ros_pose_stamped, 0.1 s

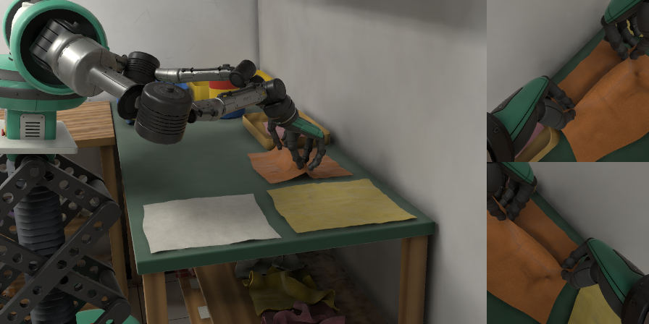R 587 -259 35, 0 4 -100, 100 7 0, 3, tips 15 39 123, 22 50 126, 4 62 125, -12 51 122, -28 53 109. L 614 -96 35, -1 -5 -100, -93 36 -1, 0, tips 15 -34 123, 21 -48 125, 4 -51 124, -12 -47 122, -28 -49 109. Base. Camera -88 -1597 533, 34 89 -31, 93 -37 -4
right_pose: {position: {x: 0.5872, y: -0.2593, z: 0.0351}, orientation: {x: -0.681, y: -0.732, z: -0.013, w: 0.014}}
right_gripper: {position: 0.0026}
right_thumb: {thumb_x: 0.0150, thumb_y: 0.0388, thumb_z: 0.1234}
right_index: {index_x: 0.0217, index_y: 0.0504, index_z: 0.1256}
right_middle: {middle_x: 0.0043, middle_y: 0.0622, middle_z: 0.1246}
right_ring: {ring_x: -0.0121, ring_y: 0.0511, ring_z: 0.1218}
right_little: {little_x: -0.0280, little_y: 0.0529, little_z: 0.1092}
left_pose: {position: {x: 0.6144, y: -0.0961, z: 0.0352}, orientation: {x: 0.563, y: -0.826, z: 0.016, w: 0.019}}
left_gripper: {position: 0.0001}
left_thumb: {thumb_x: 0.0154, thumb_y: -0.0343, thumb_z: 0.1231}
left_index: {index_x: 0.0207, index_y: -0.0475, index_z: 0.1247}
left_middle: {middle_x: 0.0040, middle_y: -0.0513, middle_z: 0.1238}
left_ring: {ring_x: -0.0122, ring_y: -0.0471, ring_z: 0.1220}
left_little: {little_x: -0.0278, little_y: -0.0487, little_z: 0.1093}
base: {forward: 0.0000, left: 0.0000, turn_left: 0.000}

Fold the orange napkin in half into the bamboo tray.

right_pose: {position: {x: 0.5876, y: -0.2594, z: 0.0442}, orientation: {x: -0.682, y: -0.731, z: -0.012, w: 0.015}}
right_gripper: {position: 0.0000}
right_thumb: {thumb_x: 0.0159, thumb_y: 0.0455, thumb_z: 0.1214}
right_index: {index_x: 0.0205, index_y: 0.0431, index_z: 0.1232}
right_middle: {middle_x: 0.0042, middle_y: 0.0627, middle_z: 0.1246}
right_ring: {ring_x: -0.0121, ring_y: 0.0509, ring_z: 0.1218}
right_little: {little_x: -0.0278, little_y: 0.0532, little_z: 0.1092}
left_pose: {position: {x: 0.6140, y: -0.0957, z: 0.0436}, orientation: {x: 0.563, y: -0.826, z: 0.015, w: 0.019}}
left_gripper: {position: 0.0000}
left_thumb: {thumb_x: 0.0163, thumb_y: -0.0402, thumb_z: 0.1214}
left_index: {index_x: 0.0201, index_y: -0.0416, index_z: 0.1223}
left_middle: {middle_x: 0.0040, middle_y: -0.0511, middle_z: 0.1237}
left_ring: {ring_x: -0.0122, ring_y: -0.0478, ring_z: 0.1220}
left_little: {little_x: -0.0277, little_y: -0.0493, little_z: 0.1093}
